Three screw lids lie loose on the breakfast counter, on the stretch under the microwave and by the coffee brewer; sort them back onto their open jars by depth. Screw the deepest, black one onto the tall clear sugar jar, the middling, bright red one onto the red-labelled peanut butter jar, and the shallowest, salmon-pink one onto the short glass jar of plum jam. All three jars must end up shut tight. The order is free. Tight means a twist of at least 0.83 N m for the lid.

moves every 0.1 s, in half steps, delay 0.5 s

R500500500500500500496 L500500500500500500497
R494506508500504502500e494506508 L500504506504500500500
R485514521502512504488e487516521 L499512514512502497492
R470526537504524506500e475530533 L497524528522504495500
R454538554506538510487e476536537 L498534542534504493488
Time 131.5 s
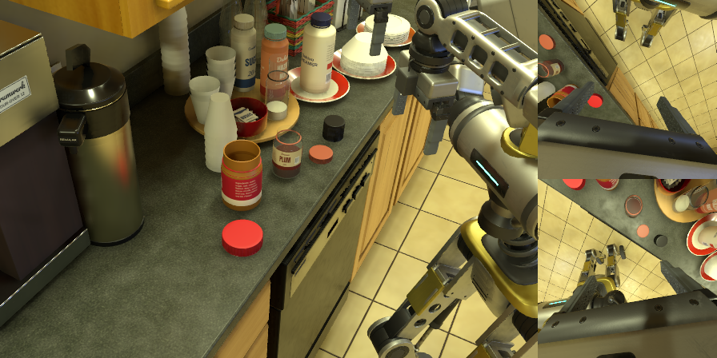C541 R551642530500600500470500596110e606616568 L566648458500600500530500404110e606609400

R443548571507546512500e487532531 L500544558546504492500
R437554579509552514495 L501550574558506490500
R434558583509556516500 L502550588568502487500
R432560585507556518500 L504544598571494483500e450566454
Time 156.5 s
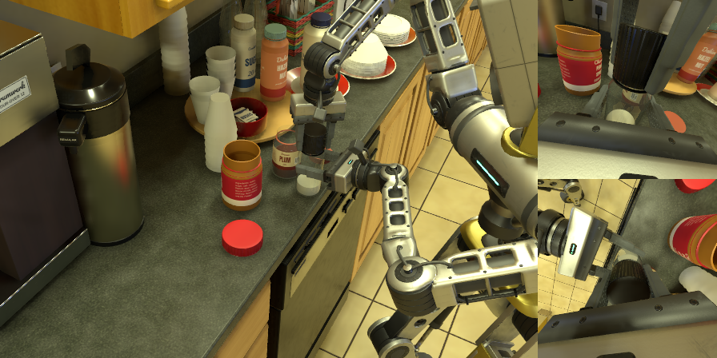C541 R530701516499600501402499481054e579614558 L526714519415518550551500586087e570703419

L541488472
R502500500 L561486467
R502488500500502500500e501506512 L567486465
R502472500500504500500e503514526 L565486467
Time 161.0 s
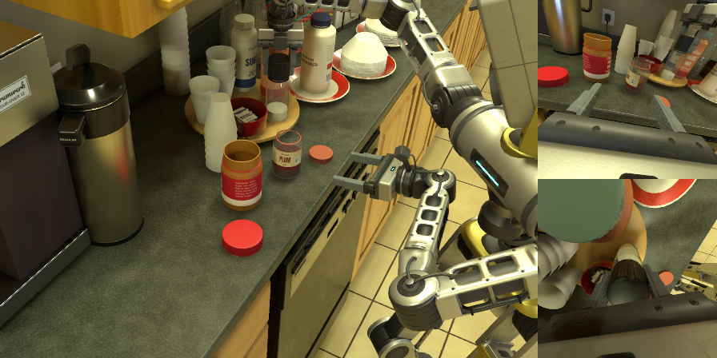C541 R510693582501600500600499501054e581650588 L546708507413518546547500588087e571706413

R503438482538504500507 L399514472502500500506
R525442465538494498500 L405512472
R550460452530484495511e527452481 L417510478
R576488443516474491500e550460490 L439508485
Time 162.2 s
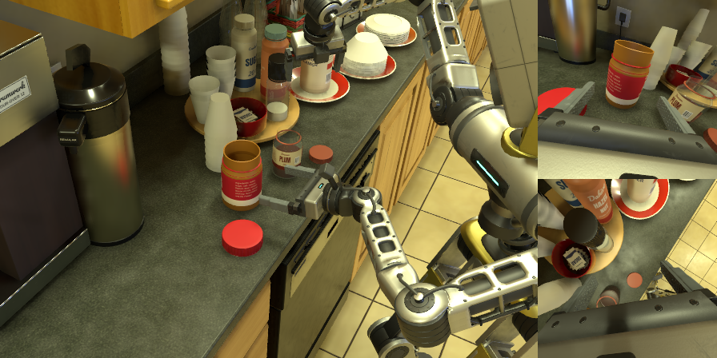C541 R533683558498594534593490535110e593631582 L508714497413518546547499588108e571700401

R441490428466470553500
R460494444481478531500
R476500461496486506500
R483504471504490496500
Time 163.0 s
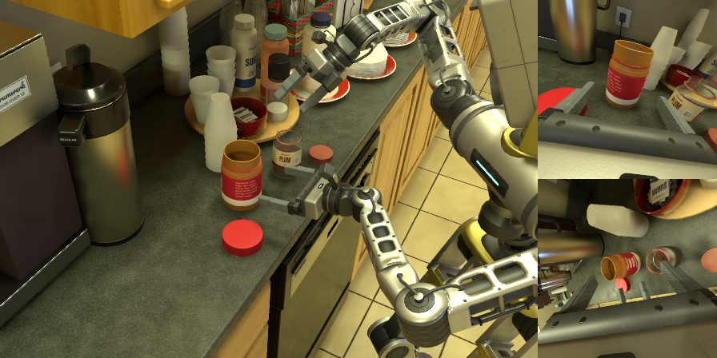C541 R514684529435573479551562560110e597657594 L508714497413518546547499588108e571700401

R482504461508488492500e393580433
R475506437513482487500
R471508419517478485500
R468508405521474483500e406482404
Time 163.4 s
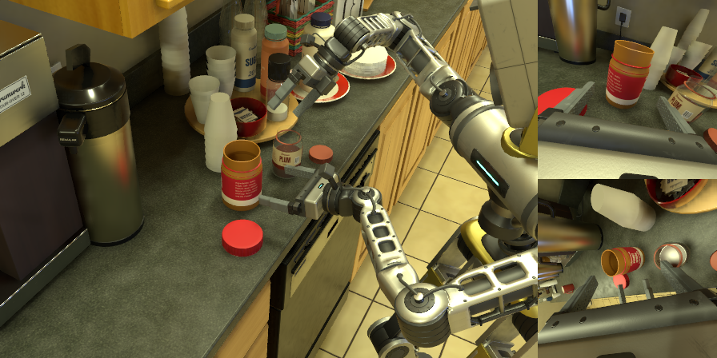C541 R511684524440577478549557566110e577674591 L508714497413518546547499588108e571700401

R463508395525468481500e420448407
R459508390525466479500e432432405
R459510388525466477500e444426400 Le500500500
R463524395525464477500e460428402
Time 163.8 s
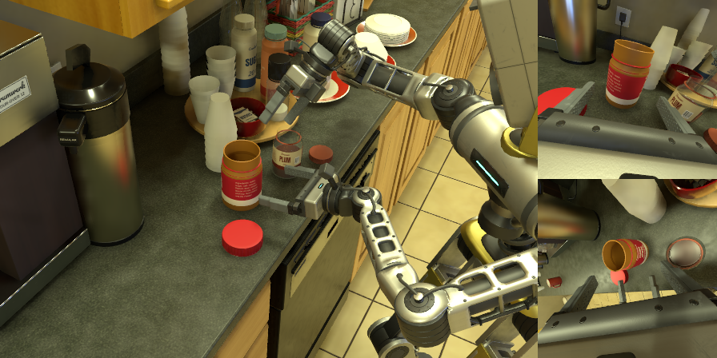C541 R505686509452585479543544579110e553687574 L508714497413518546547499588108e571700401

R466546407525462475500e474438405
R475574433519462477500e483472425
R486598461511462480500e488520452
R497606482507464480500
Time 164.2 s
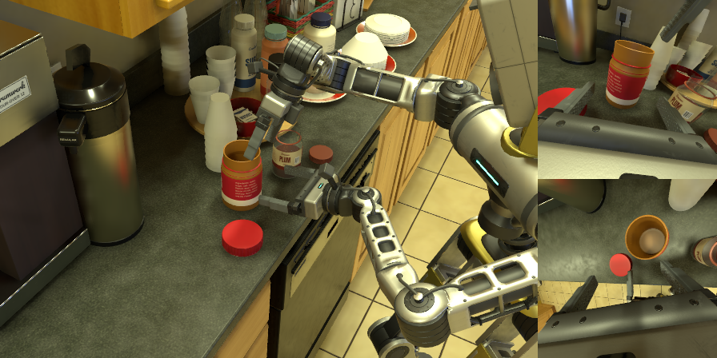C541 R496688485472595488526519594110e538673552 L508714497413518546547499588108e571700401

R502602496505468484500
R504578500505476488500
R502552500504486492500
R500528500502492496500
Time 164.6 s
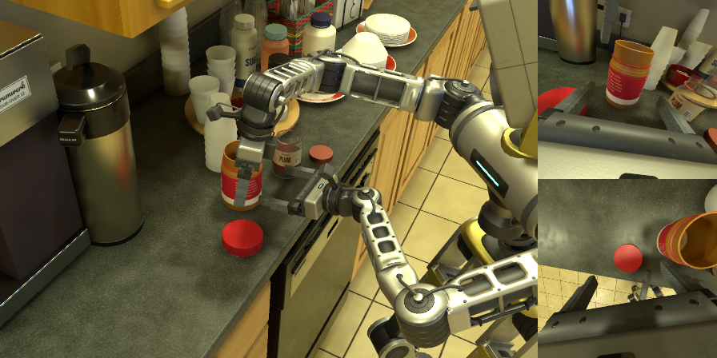C541 R492702473489599496503504600110e533668535 L508714497413517546547499588108e571700401

hold
hold
hold
R500512500
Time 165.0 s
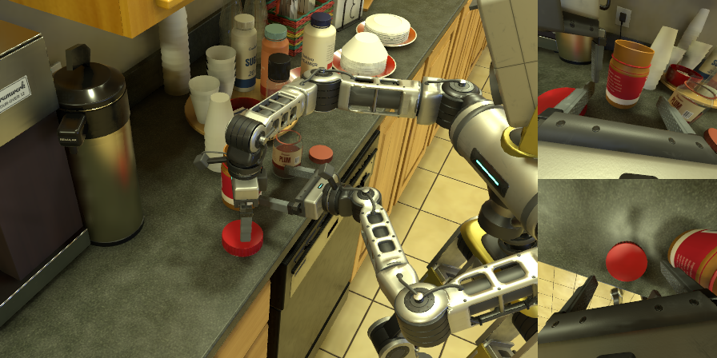C541 R492719472500600500485500599110e532675532 L508714497413518546547499588108e571700401

R500528498
R500542498
R502546498500500502500
R500538500
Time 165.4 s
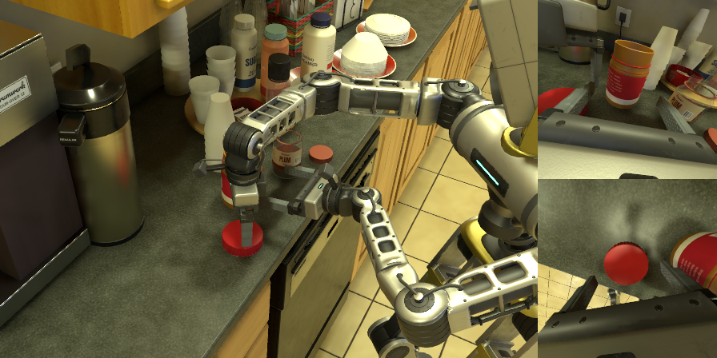C541 R492721472500600500483500599110e532676532 L508714497413518546547499588108e571700401

R500526500
R500514500
hold
hold
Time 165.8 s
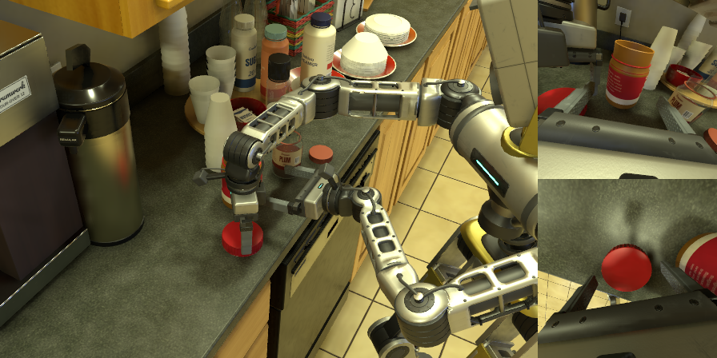C541 R492729472500600500483500599110e532679532 L508714497413518546547499588108e571700401

R500500500500500500460
R500500500500500500460
R500500500500500500460
R500500500500500500490
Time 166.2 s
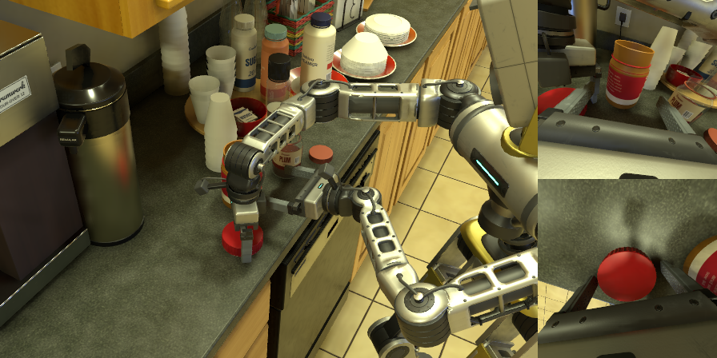C541 R492733472499600500483500599110e532681532 L508714497413518546547499588108e571700401

R500500500500500500490
R500500500500500500490
hold
hold
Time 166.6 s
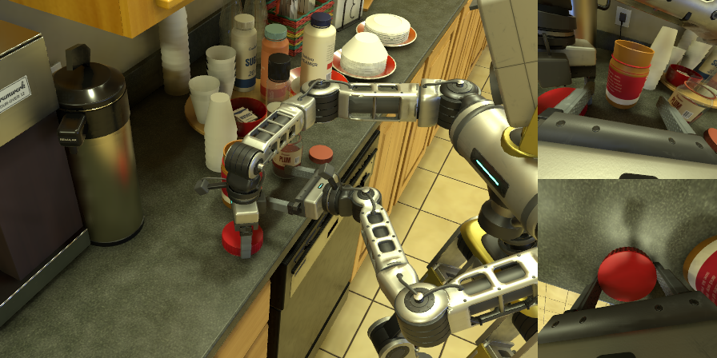C541 R492733472499600500483500599085e532681532 L508714497413518546547499588108e571700401

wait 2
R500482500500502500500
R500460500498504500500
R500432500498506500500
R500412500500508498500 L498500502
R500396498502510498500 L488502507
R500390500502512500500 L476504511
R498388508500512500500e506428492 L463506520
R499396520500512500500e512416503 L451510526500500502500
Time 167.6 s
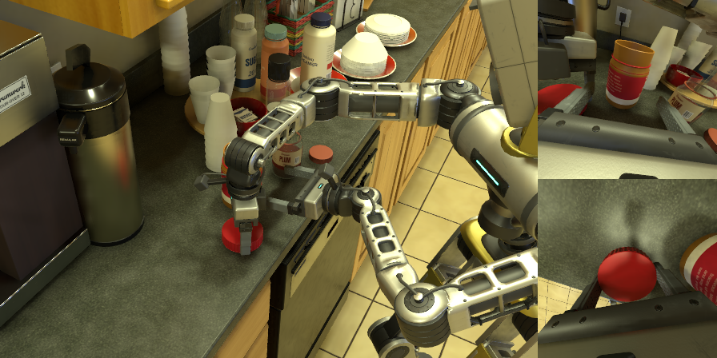C541 R492727472499600499485501599085e532677532 L508714497413518546547499588108e571700401

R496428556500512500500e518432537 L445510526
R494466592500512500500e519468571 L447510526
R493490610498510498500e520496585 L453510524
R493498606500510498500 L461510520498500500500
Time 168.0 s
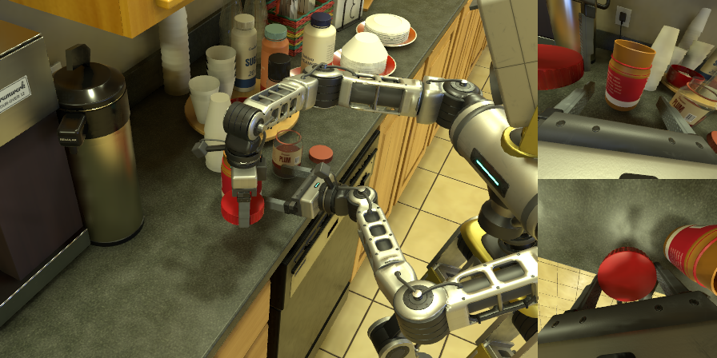C541 R492704472500600500493500600085e532664530 L504714499413518546547499588108e570700405

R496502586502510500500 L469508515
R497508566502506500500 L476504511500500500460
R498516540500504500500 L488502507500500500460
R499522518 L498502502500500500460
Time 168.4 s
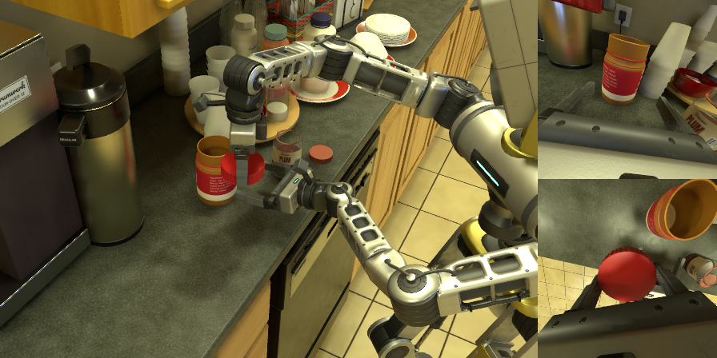C541 R492690487499600500502500600085e537656543 L492717505413517546547500588108e569699415

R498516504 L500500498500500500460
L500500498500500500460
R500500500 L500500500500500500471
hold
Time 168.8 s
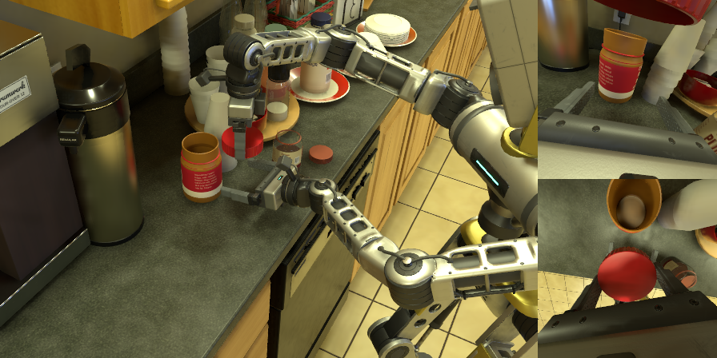C541 R491692505500600499509501600085e540658553 L486718508413517546547501588068e569699420

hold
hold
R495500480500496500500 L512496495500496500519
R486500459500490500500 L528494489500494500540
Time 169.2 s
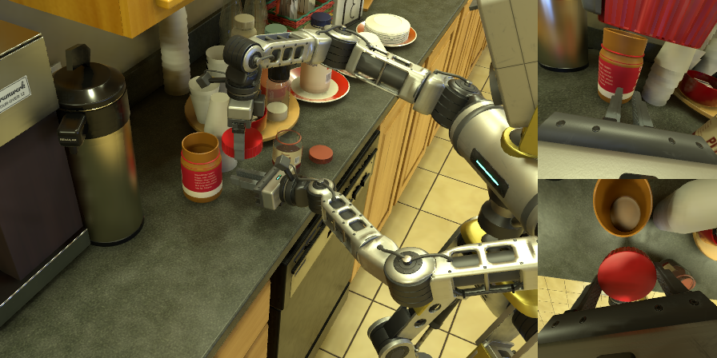C541 R490694506500600500509500600085e540659554 L486718508413517546547501588002e569699420

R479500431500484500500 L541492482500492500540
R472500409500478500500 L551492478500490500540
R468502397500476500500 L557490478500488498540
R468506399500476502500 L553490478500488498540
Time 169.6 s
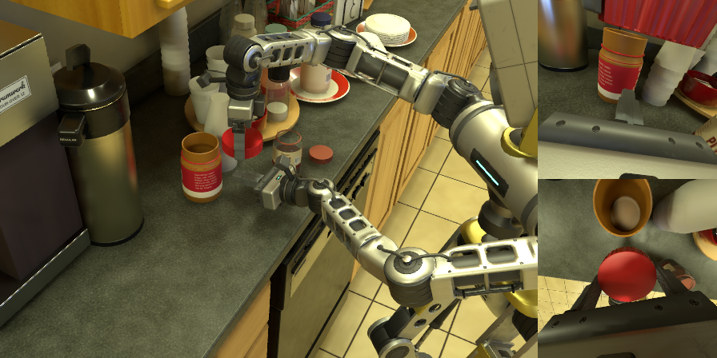C541 R490694504500600499508501600085e540659553 L487718508412517545546501589000e569699420

R475522423500478502500 L543492484502490500540
R484540451500482502500 L530494489500494500540
R491554476500488500500 L514498497500498500530
R498562494500492500500
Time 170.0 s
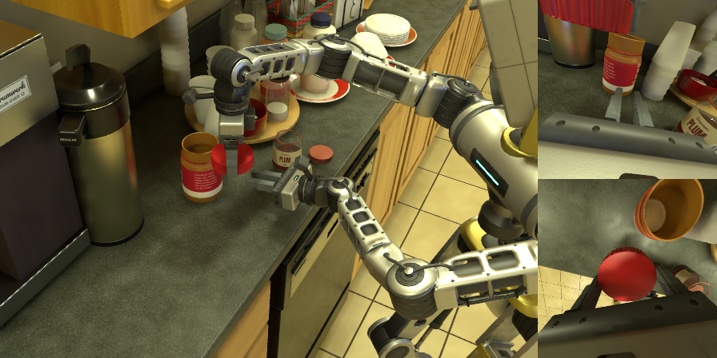C541 R484694486501600500493500600085e534657534 L498716503409517538539500592040e569701414

R500564500500494500500 L500500500
R500562500500494500500
R500562500500492500500
R500562500500492500500
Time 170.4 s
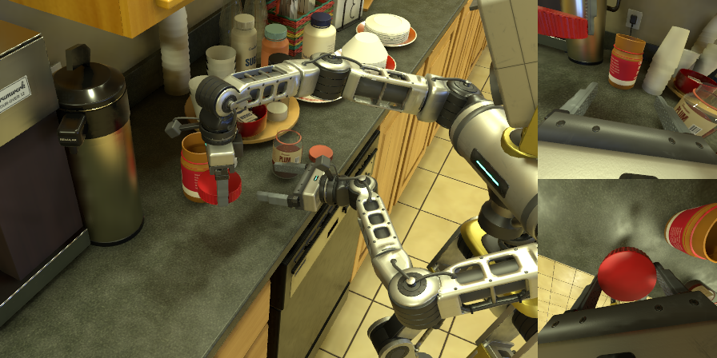C541 R480702474500600500479500598085e533660521 L505714501408517534535500594110e570702411

R500560500500492500500
R500558500500494500500
R500548502498496500500
R500534502498496500500
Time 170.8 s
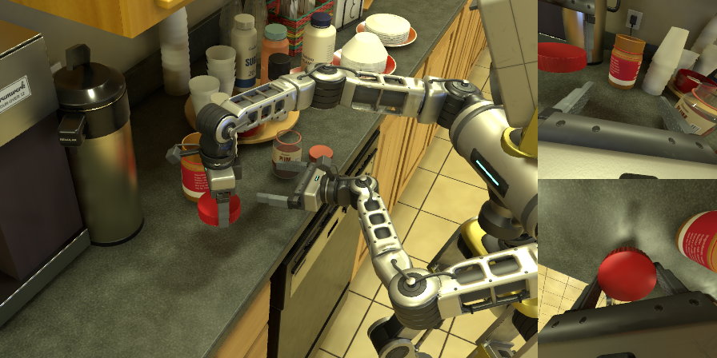C541 R480718474500600500473500596085e532667523 L505714501408517534535500594110e570702411

R500524500
R502520500
R500512500
hold
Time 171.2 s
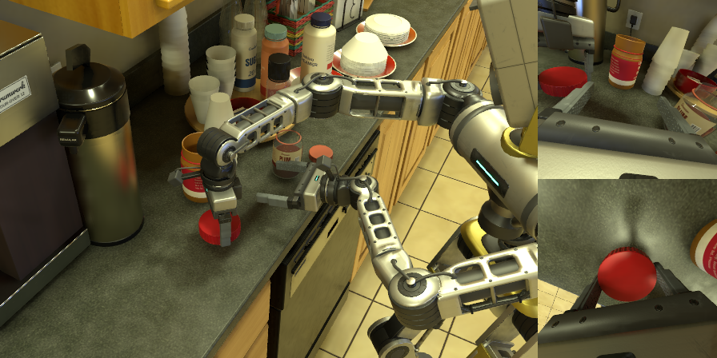C541 R480729474500600500469501595085e531673524 L504714501408517534535500594110e570702411

hold
R500502500500500500524
hold
hold
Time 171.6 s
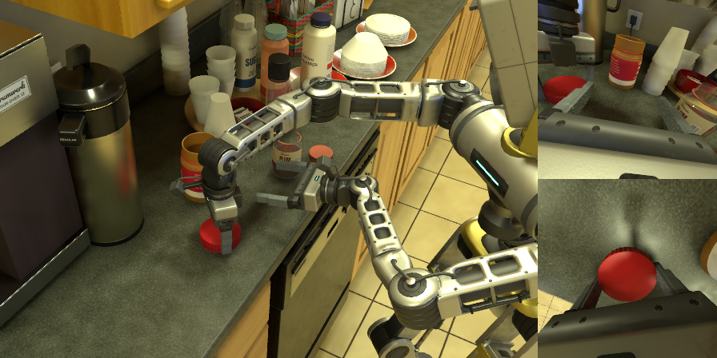C541 R480733474500600500468500595085e531675525 L505714501408517534535500594110e570702411

hold
R500496500
R500486500502506500500
R500474500504514502500
R498456500506524506500
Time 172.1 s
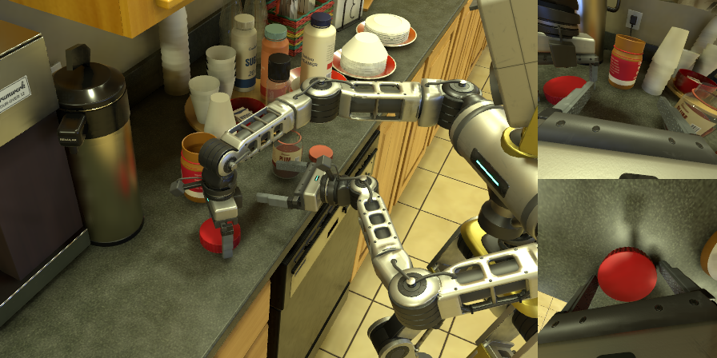C541 R480733474500600500468500595109e531676525 L505714501408517534535500594110e570702411

R498438504506534508500
R495420512506544510500
R491408522509552512500
R489402530509556514500
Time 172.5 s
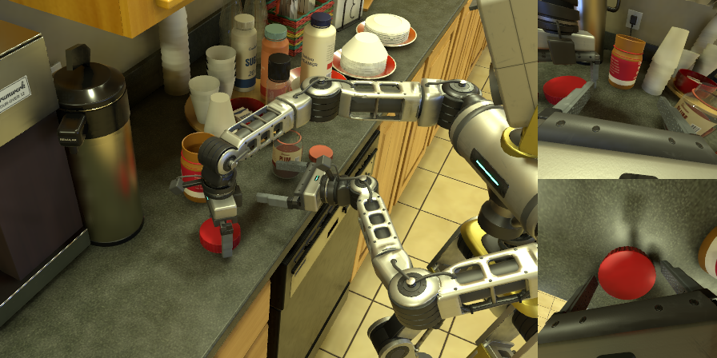C541 R480730474500600501473499596109e531674524 L505714501408517534535500594110e570702411

R486402539509558516500
R482410553509562518500
R481426563507562518500
R473456579505558520500
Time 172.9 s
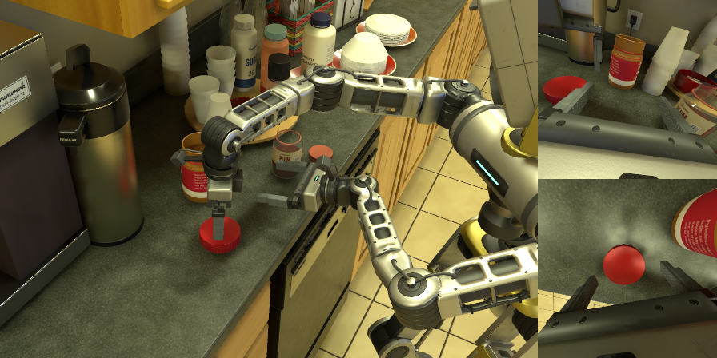C541 R479710477493599509511492599109e532665524 L505714501408517534535500594110e570702411

R470482589505554520500
R474496583505546518500
R479500565503536516500
R486500545502524510500
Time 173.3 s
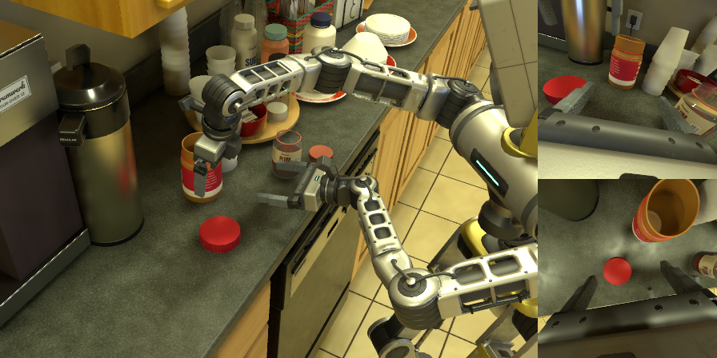C541 R476694487487597518551491586109e534655526 L505714501408517534535500594110e570702411

R491500530502514506500e505492512
R497500514500508504500
hold
R500500500
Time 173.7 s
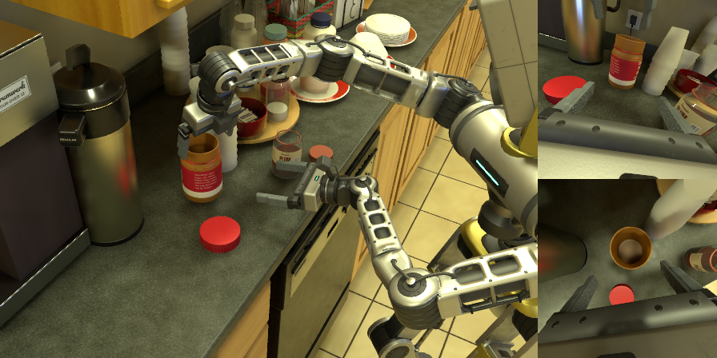C541 R470691506481594527580498561109e535654534 L505714501408517534535500594110e570702411

hold
R498502500
R496512504
R492524510
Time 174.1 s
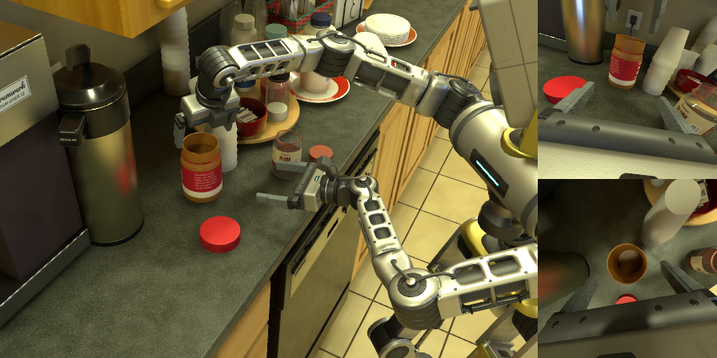C541 R469691509481594529583500556109e536653536 L505714501408517534535500594110e570702411

R489536515
R489542517
R493536512500498500500
R496526508
R498512504
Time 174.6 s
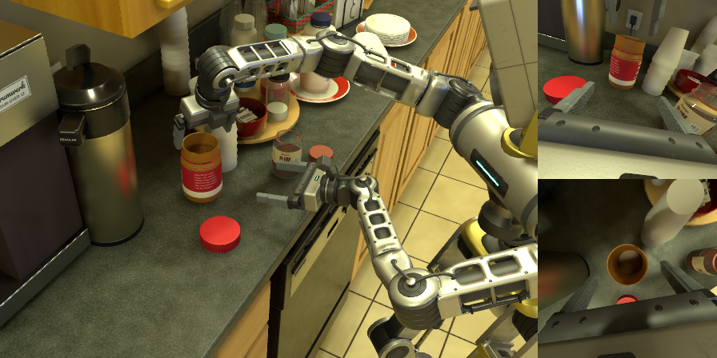C541 R468695511481594528583500556109e536655537 L505714501408517534535500594110e570702411

hold
hold
R500500500500500500460
R500500500500500500460
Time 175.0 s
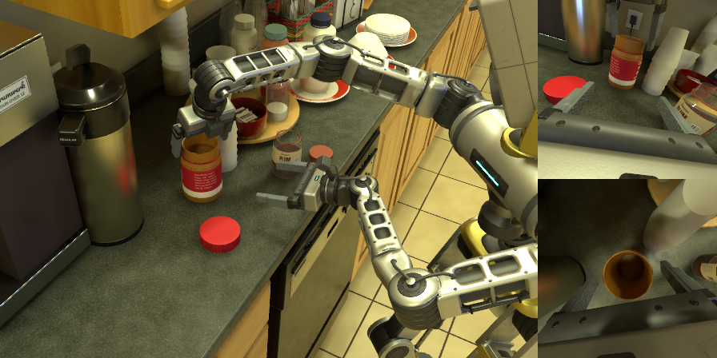C541 R466701513480594528582500557109e535658539 L505714501408517534535500594110e570702411

R500500500500500500460
R500500500500500500490
R500500500500500500490
R500500500500500500490
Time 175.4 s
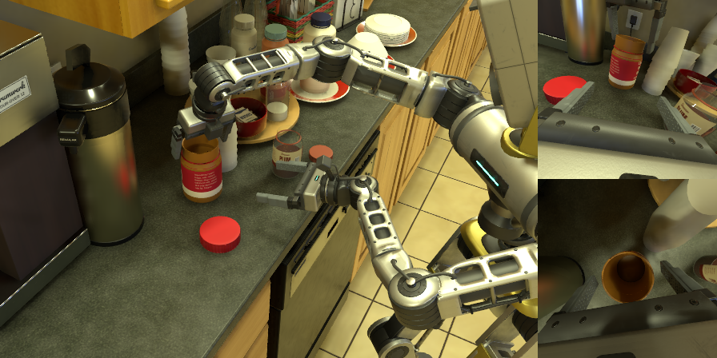C541 R466702513480594528582500557092e535658539 L505714501408517534535500594110e570702411

hold
hold
hold
hold
R506486498
